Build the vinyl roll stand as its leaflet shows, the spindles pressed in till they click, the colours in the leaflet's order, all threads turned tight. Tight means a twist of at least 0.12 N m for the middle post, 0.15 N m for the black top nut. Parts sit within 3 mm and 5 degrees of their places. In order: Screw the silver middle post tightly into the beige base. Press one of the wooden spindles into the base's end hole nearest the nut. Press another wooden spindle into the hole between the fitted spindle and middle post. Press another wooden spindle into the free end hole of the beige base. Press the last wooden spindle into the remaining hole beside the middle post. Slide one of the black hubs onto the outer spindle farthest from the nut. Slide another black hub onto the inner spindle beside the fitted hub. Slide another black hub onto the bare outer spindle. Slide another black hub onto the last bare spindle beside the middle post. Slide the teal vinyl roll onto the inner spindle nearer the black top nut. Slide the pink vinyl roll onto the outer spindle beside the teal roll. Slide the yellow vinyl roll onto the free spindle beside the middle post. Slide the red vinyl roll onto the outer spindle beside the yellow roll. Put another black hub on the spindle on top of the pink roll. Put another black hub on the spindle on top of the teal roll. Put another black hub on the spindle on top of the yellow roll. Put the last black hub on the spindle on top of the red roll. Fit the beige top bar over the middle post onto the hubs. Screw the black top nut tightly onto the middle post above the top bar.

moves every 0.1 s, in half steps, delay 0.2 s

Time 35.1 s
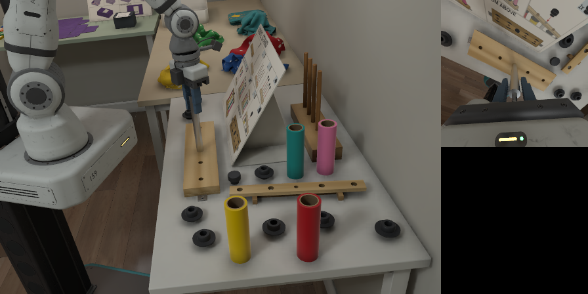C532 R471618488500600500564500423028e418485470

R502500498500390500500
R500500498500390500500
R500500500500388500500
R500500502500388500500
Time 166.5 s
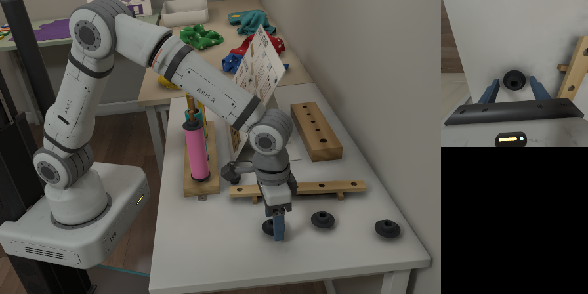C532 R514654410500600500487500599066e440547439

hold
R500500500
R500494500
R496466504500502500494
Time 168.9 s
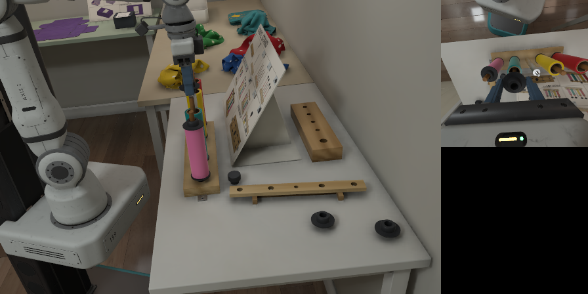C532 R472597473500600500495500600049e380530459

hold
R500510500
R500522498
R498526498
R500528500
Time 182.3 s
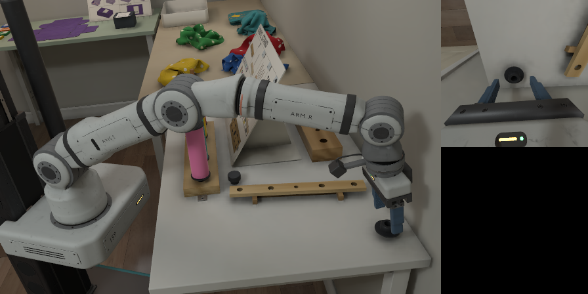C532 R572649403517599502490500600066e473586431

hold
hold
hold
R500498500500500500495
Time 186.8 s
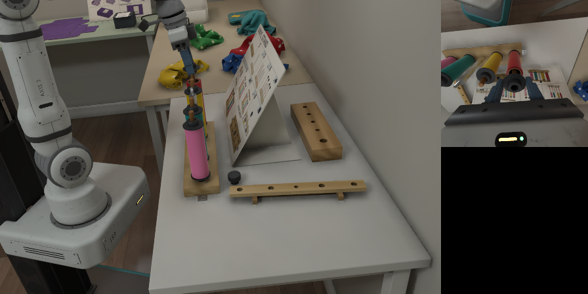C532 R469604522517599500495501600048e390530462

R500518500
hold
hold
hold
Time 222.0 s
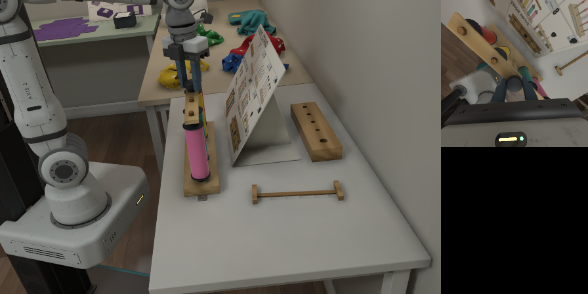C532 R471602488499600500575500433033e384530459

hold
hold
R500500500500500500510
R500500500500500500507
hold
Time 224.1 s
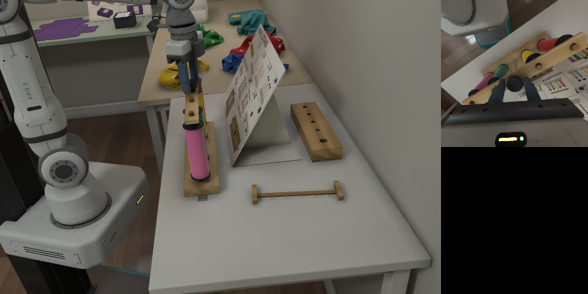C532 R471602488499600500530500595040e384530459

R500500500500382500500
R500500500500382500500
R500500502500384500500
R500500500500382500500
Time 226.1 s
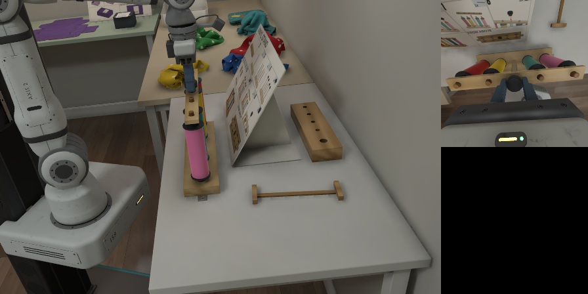C532 R471602488499600500504500400033e384530459

R500500500500622500500
R500500500500626500500
R500500500500626500500
R500500500500626500500
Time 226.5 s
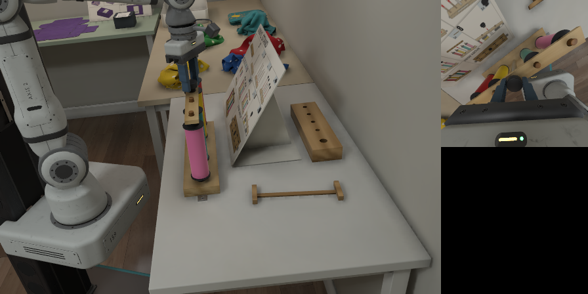C532 R471602488499600500443500418033e384530459

R500500500500626500500
R500500500500628500500
R500500500500628500500
R500500500500626500500
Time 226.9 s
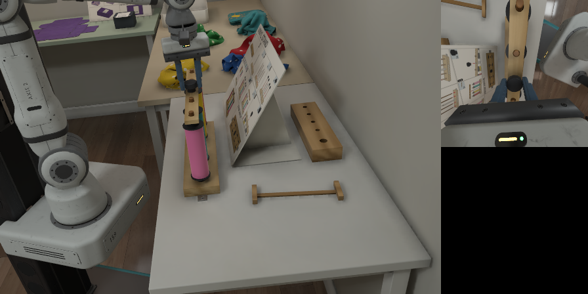C532 R471602488499600501400499491033e384530459

R500500500500626500500
R500500500500626500500
R500500500500628500500
R500500500500628500500
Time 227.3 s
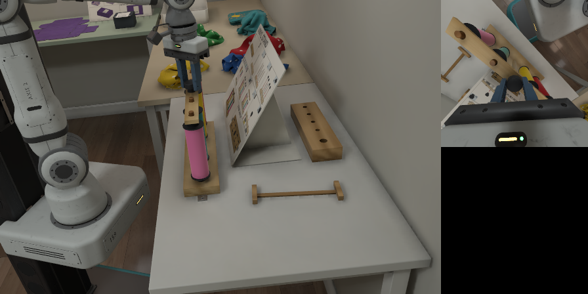C532 R471602488500600501430499571033e384530459

R500500500500626500500
R500500500500626500500
R500500500500626502500
R500500500500626502500
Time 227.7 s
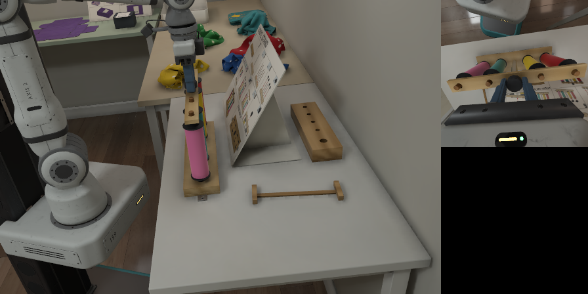C532 R471602488500600500510500600033e384530459

R500500500500628500500
R500500500500628500500
R500500500500626500500
R500500500500626500500
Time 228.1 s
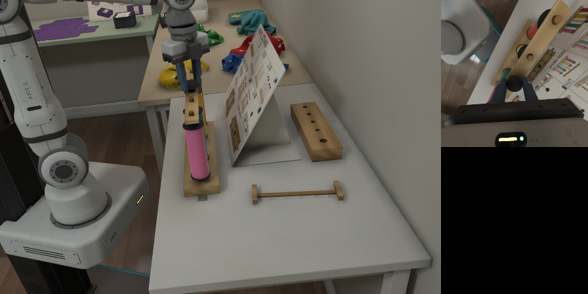C532 R471602488500600500583500556033e384530459

R498500500500626500500
R498500500500628500500
R500500500500628500500
R500500500500618502500
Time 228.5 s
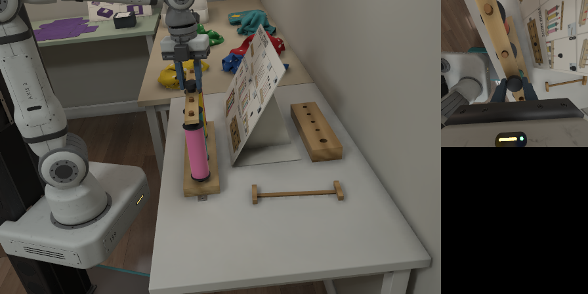C532 R471602488500600500596500472033e384530459

R500500500500578500500
hold
R500500500500506500500
hold
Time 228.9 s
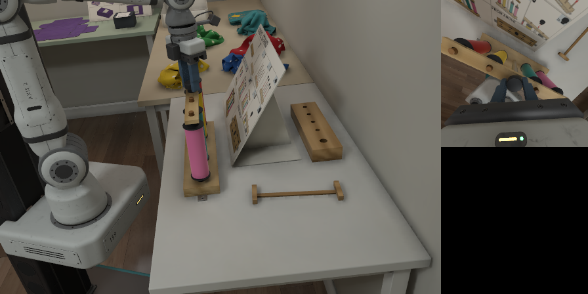C532 R471602488500600500557500418033e384530459

hold
R500500500500500500510
R500500500500500500507
hold
hold
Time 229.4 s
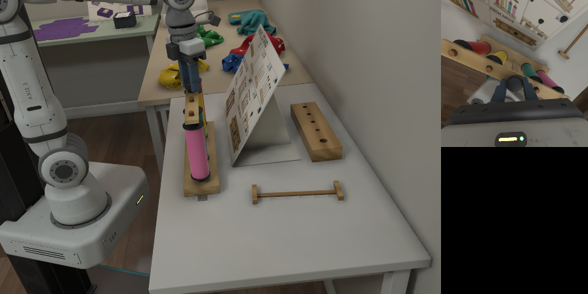C532 R471602488500600500557500418038e384530459

R500500500500476500500
R500500500500436500500
R500498500500404500500
R500498500500392500500
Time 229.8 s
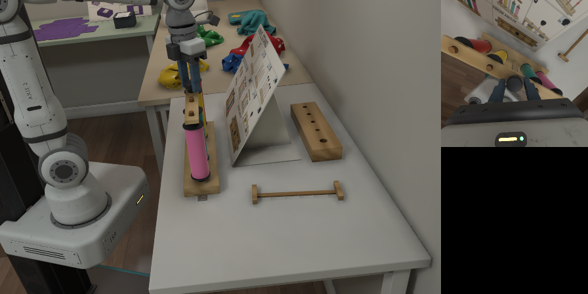C532 R471602488500600500565500424040e384530459

R500500500500390500500
R500500500500388500500
R500500500500388500500
R500500500500390500500
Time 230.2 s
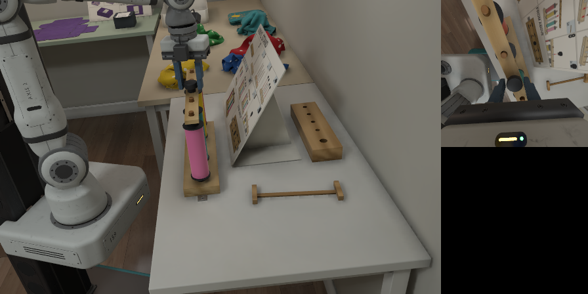C532 R471602488500600500599500488040e384530459

R500500500500390500500
R500500500500390500500
R500500500500388500500
R502500500500388500500
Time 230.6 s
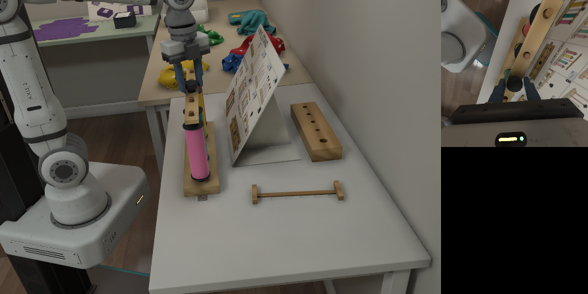C532 R471602488500600500579500561040e384530459

R502500500500390500500
R500500500500390500500
R498498500500412500488
R500498500498452500500
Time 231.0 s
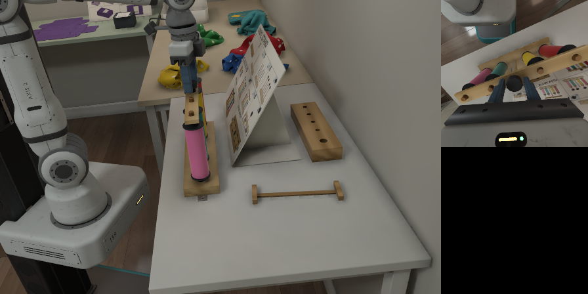C532 R472602488500600501514499599040e384530459

hold
hold
hold
R500500500
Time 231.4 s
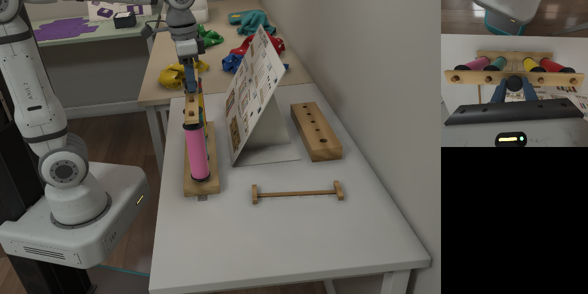C532 R471602488500600500484500599033e384530459

R500500500500522500493
R500500500500562500500
R500500500500594500504
R500500500500606500500
R500500500500606500500
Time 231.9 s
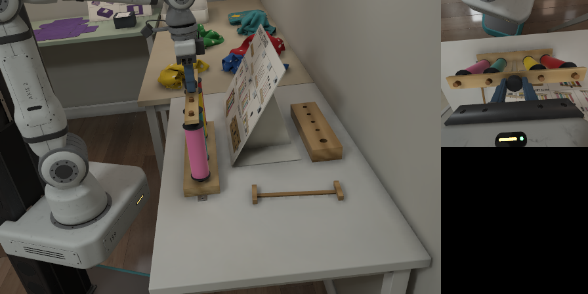C532 R471602488500600500502500600032e384530459

R500500500500606500500
R500500500500606500500
R500500500500606500500
R500500500500606500500
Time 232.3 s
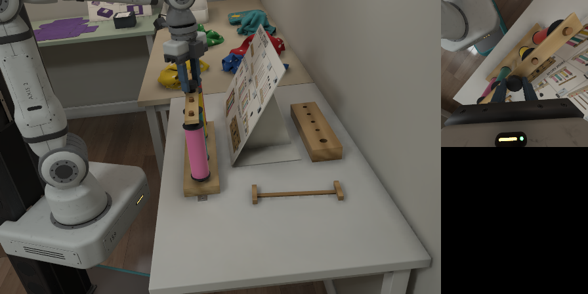C532 R471602488499600500568501573032e384530459

R500500500500606500500
R500500500500600500500
R500500500500588500500
R500500500500572500500
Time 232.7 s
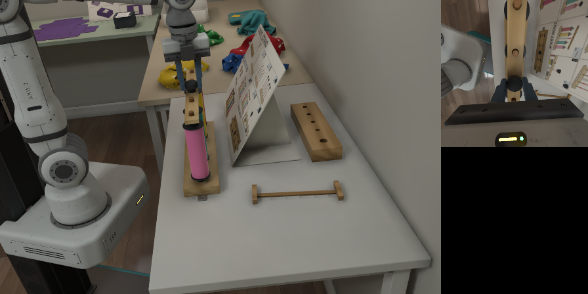C532 R471602488499600500600501508032e384530459

R500500500500556500500
R500500500500536500500
R500500500500518500500
hold
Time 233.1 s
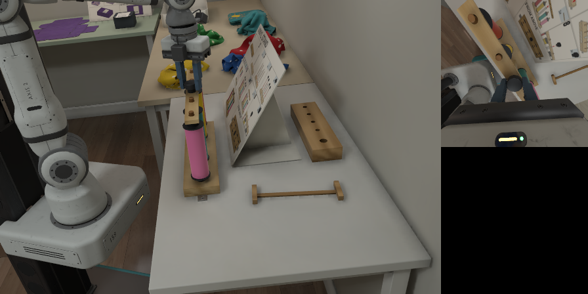C532 R471602488499600500590501457032e384530459

hold
R500500500500524500500
R500500500500546500500
R500500500500540500500
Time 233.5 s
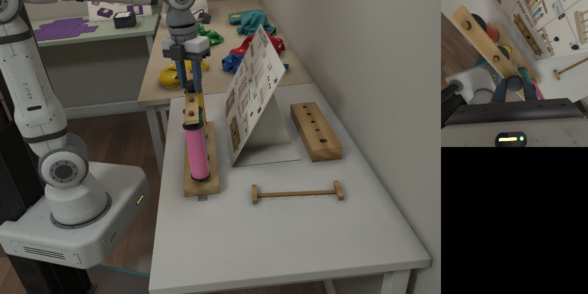C532 R471602488499600500587501450032e384530459

hold
hold
hold
R500500500500502500516
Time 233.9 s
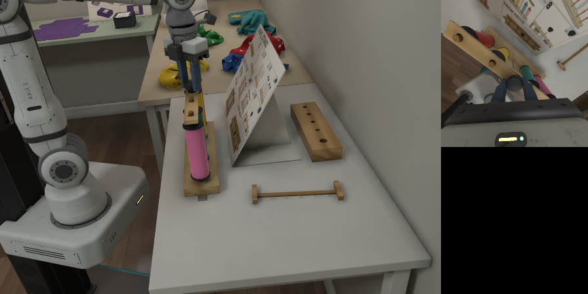C532 R471602488499600501574501433032e384530459

hold
hold
hold
hold
hold
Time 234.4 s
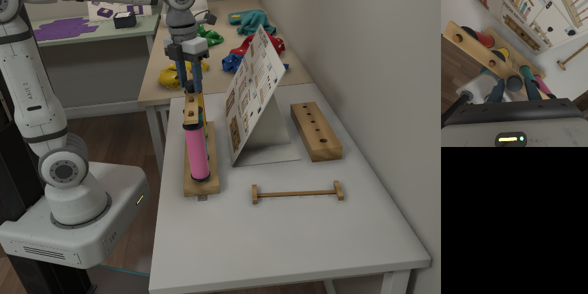C532 R471602488499600501573501432047e384530459

R498482500
R496448498
R481418494
R461404488500500498500
R450416485
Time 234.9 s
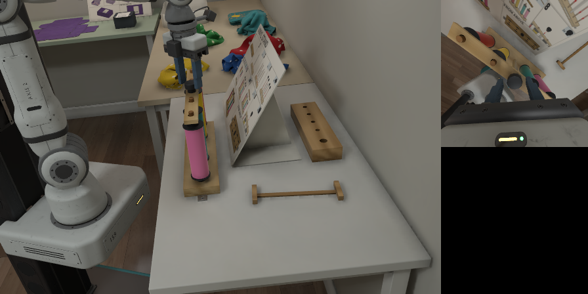C532 R471598488499600501573501432048e383530459

R456438486
R475466490
hold
hold
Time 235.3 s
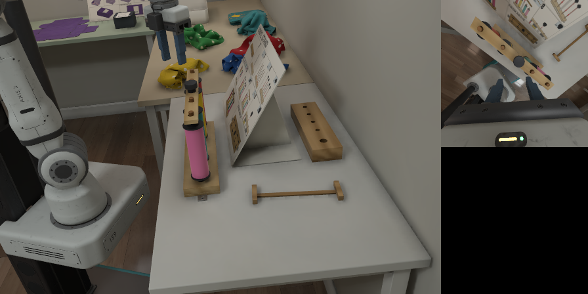C532 R463582485500600501573500432048e375531456

R502500502498500500500
hold
R500500500
hold
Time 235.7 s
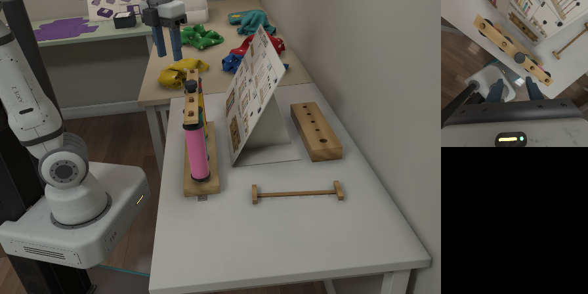C532 R462580485500600500573500432048e374531455

hold
hold
hold
hold
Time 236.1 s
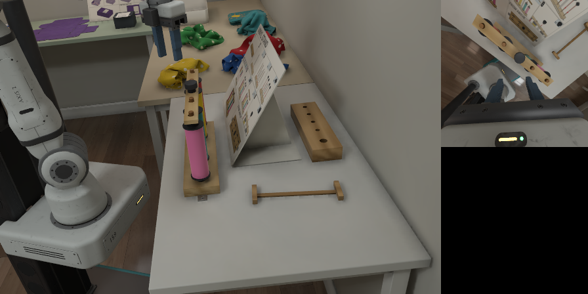C532 R462580485500600500573500432048e374531455

hold
hold
hold
hold
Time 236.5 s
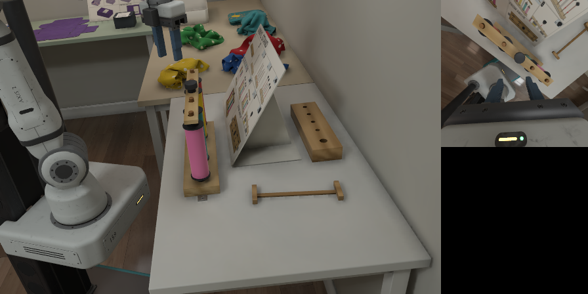C532 R462580485500600500573500432048e374531455

done
